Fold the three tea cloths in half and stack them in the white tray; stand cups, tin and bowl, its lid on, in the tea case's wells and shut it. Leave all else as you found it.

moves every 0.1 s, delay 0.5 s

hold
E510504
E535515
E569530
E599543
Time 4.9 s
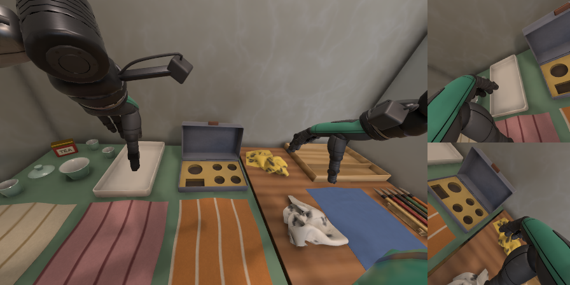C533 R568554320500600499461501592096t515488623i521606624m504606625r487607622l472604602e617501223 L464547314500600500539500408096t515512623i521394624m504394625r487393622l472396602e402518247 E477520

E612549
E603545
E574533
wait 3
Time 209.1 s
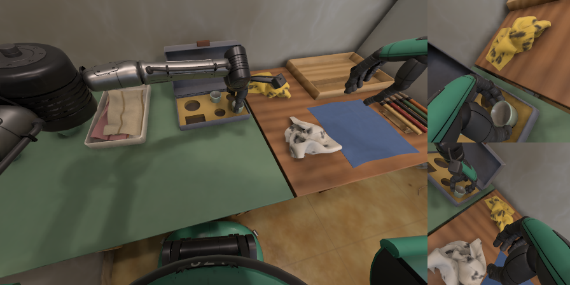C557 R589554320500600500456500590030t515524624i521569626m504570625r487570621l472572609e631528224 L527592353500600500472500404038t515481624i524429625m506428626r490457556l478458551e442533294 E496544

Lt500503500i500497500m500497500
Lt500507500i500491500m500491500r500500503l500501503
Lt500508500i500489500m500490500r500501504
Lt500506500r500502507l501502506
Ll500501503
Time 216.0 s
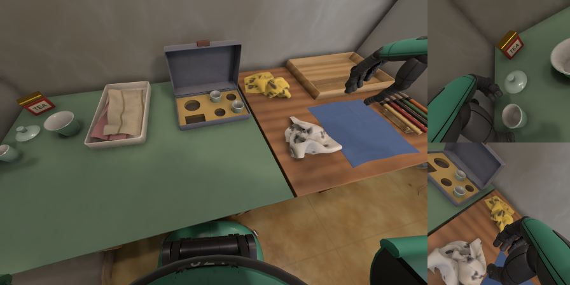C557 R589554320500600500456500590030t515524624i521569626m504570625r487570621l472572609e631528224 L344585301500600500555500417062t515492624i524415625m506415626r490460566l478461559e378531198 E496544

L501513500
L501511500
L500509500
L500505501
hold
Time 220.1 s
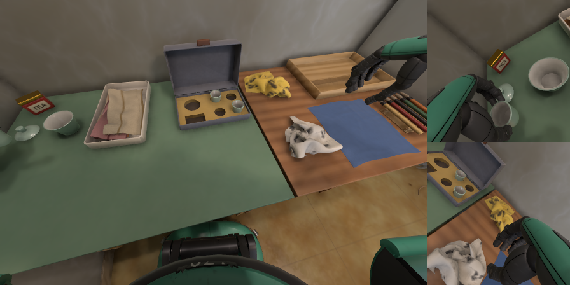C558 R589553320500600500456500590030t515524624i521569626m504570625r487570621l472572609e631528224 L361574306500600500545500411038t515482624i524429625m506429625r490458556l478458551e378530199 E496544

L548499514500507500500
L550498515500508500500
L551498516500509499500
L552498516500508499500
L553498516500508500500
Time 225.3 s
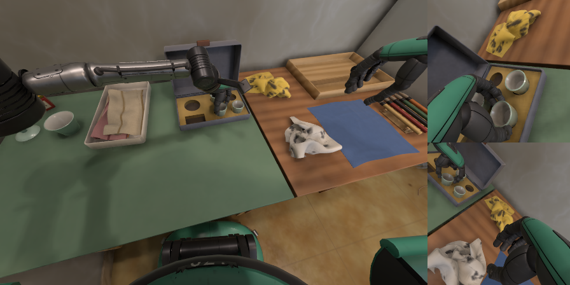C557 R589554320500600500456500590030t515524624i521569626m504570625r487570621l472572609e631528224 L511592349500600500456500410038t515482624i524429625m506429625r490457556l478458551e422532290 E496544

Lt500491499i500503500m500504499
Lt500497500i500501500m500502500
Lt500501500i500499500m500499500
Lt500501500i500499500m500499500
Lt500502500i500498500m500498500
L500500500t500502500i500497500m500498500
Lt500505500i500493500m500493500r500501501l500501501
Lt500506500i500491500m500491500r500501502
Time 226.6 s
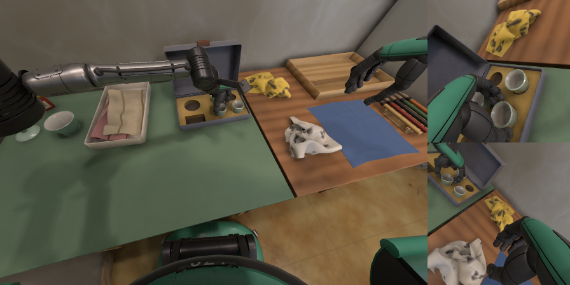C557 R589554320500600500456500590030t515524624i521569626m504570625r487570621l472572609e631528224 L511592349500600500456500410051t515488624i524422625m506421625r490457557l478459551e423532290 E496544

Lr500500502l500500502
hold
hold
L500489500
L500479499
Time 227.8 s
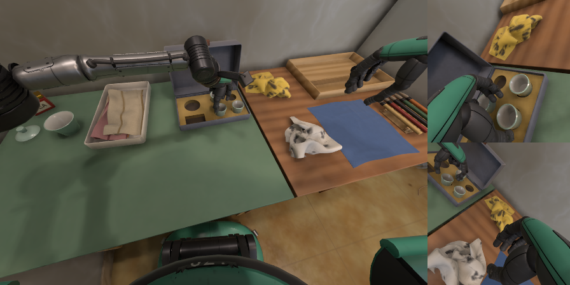C558 R589554320500600500456500590030t515524624i521569626m504570625r487570621l472572609e631528224 L510585348500600500457500410057t515490624i524418625m506417625r490460566l478461559e421528290 E496544

L461493495499490501500
L460494495499490501500
L457496494499490500500
L454495496500489500500
L452496496500488500500e474497476
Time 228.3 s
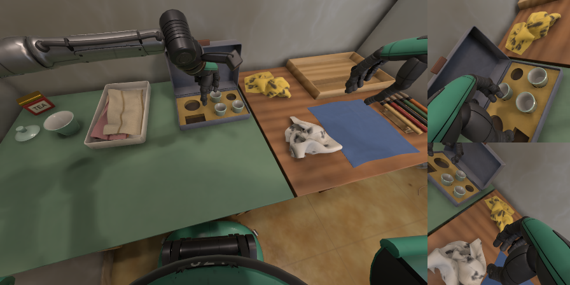C558 R589554320500600500456500590030t515524624i521569626m504570625r487570621l472572609e631528224 L496576346501600500468501405057t515490624i524418625m506417625r490460566l478461559e409524284 E496544

L451496497500488501500
L449496497500488501500
L448496498499488500500
L447497498499488500500
L447499499500488500500e482499472
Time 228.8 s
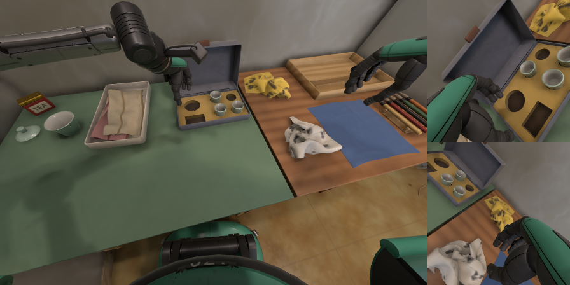C557 R589554320500600500456500590030t515524624i521569626m504570625r487570621l472572609e631528224 L475573344501600500486500401057t515490624i524418625m506417625r490460566l478461559e396523273 E496544

L447499499500488501500
L447499500500488501500
L447499501500488500500
L446500502500488500500
L446500503500489500500
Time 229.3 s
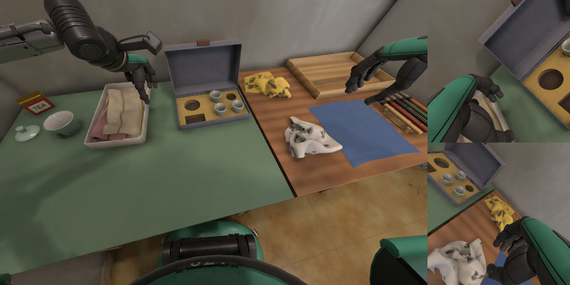C558 R589554320500600500456500590030t515524624i521569626m504570625r487570621l472572609e631528224 L449571342501600500507500400057t515490624i524418625m506417625r490460566l478461559e385524259 E496544

L447501503500490501500
L447500505500490501500
L448501505500490501500
L448501506501490500500
L448502506501490501500e498498494
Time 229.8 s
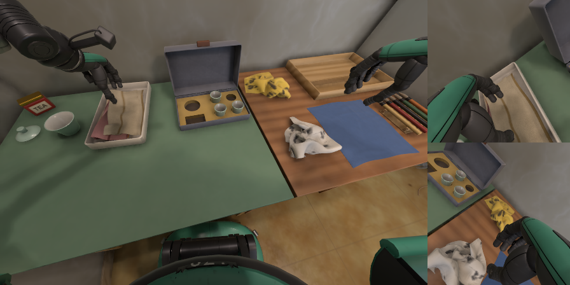C557 R589554320500600500456500590030t515524624i521569626m504570625r487570621l472572609e631528224 L422572343501600500528500404057t515490624i524418625m506417625r490460566l478461559e379525247 E496544

L448501507501490501500
L451501507500490501500
L452502507500490500500
L454503507501491500500
L455502507501491501500
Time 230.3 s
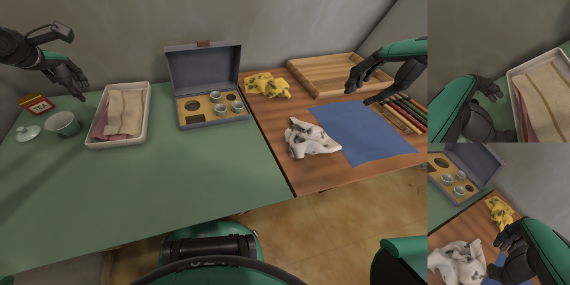C557 R589554320500600500456500590030t515524624i521569626m504570625r487570621l472572609e631528224 L396572345500600501544500410057t515490624i524418625m506417625r490460566l478461559e377526241 E496544

L458503506500491501500
L460503506500491501500
L462503506501492501500
L463503506501492501500
L466504506501493500500e505498515
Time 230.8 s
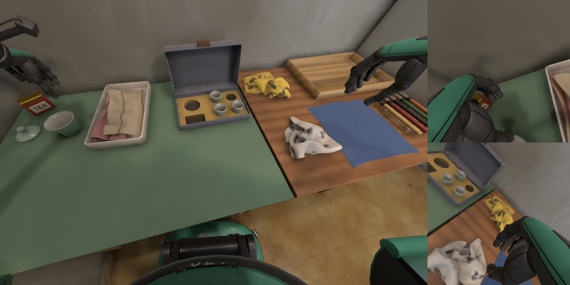C557 R589554320500600500456500590030t515524624i521569626m504570625r487570621l472572609e631528224 L371573349500600501558501419057t515490624i524418625m506417625r490460566l478461559e378526243 E496544

L468506506500494501500
L471508505501495501500
L474512505501496501500
L476514504501496501500
L479513504500497501500
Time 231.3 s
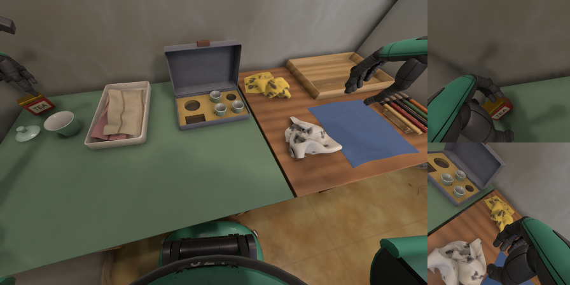C557 R589554320500600500456500590030t515524624i521569626m504570625r487570621l472572609e631528224 L350575352499600501570501429057t515490624i524418625m506417625r490460566l478461559e380527249 E496544

L487508502
hold
hold
hold
hold
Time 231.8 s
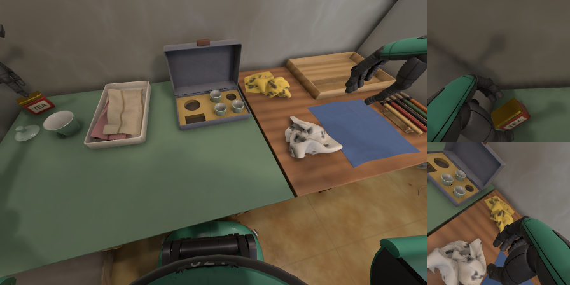C558 R589554320500600500456500590030t515524624i521569626m504570625r487570621l472572609e631528224 L338580355498600502575502434057t515490624i524418625m506417625r490460566l478461559e383528257 E496544

L500504500
L500508501
L500512500
L500514500
L500515500
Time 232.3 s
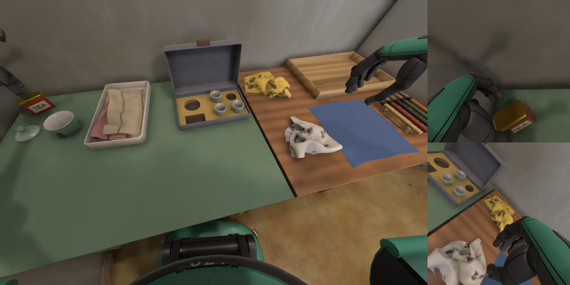C558 R589554320500600500456500590030t515524624i521569626m504570625r487570621l472572609e631528224 L336582355498600502575503434057t515490624i524418625m506417625r490460566l478461559e384529257 E496544

L500514501
L500513501
L500510500
L500506499
hold
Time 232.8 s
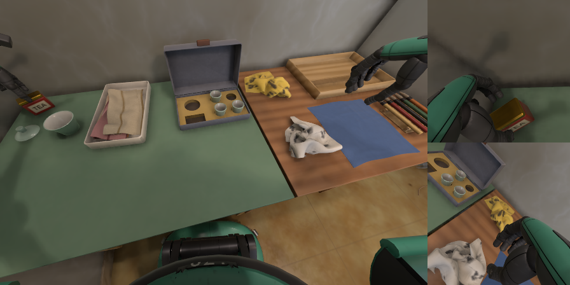C558 R589554320500600500456500590030t515524624i521569626m504570625r487570621l472572609e631528224 L336587355498600502575502434057t515490624i524418625m506417625r490460566l478461559e384531258 E496544

hold
hold
hold
Lt500497500i500503500m500503500
Lt500495500i500505500m500505500
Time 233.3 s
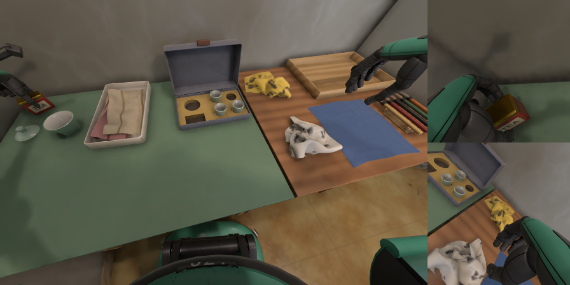C558 R589554320500600500456500590030t515524624i521569626m504570625r487570621l472572609e631528224 L336592355498600502575502434057t515490624i524418625m506417625r490460566l478461559e385532259 E496544

Lm500505500
Lt500495500i500505500m500505500
Lt500496500i500505500m500505500
Lt500496500i500505500m500505500
Lt500496500i500505500m500505500
Lt500496500i500505500m500505500
Lt500496500i500505500m500505500
Lt500495500i499505500m500505500
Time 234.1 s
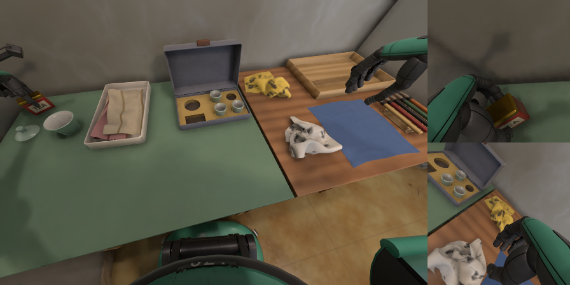C558 R589554320500600500456500590030t515524624i521569626m504570625r487570621l472572609e631528224 L336592355498600502575503434045t515484624i524424625m506423625r490460566l478461559e385532259 E496544

L500500500t500499500i499501500m500501500
Lt501493499i499503499m500503499r500500499
Lt501487497i499505498m500505497r500500497l501500497
Lt501485496i499507498m500507497
Lt501486497r500500497
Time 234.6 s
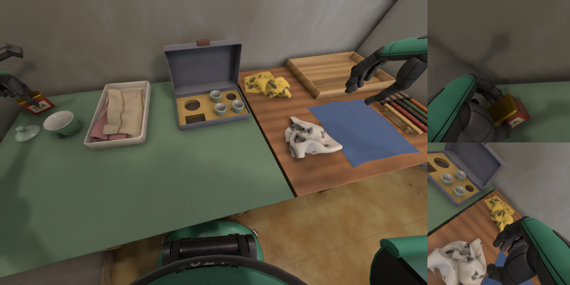C558 R589554320500600500456500590030t515524624i521569626m504570625r487570621l472572609e631528224 L336592355498600502575503434034t515479625i524431626m506430626r490460566l478461559e385532259 E496544

Lt501485497i500508499m500508498r500500497l501500498
Ll500500498
Lr500500497l500500498
Lr500500497l500500498
hold
